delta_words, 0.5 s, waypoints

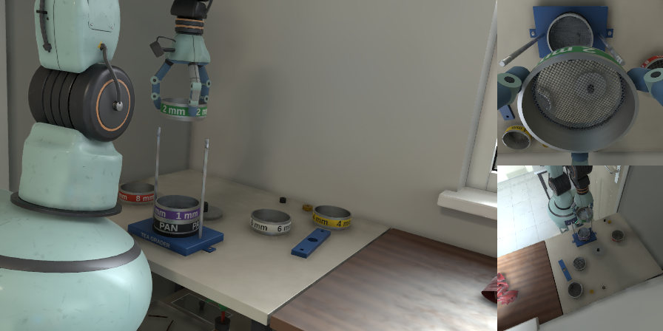R -127 127 1032, 0 100 2, -41 -1 91, 92, tips 0 -57 147, 47 27 147, -44 25 146. Base. Camera 1168, 2 23 97, 100 -10 0

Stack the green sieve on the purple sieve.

R right 4 down 132 near 28 tipnear 1 close 15t500514499i481489497m519490496 B500500500
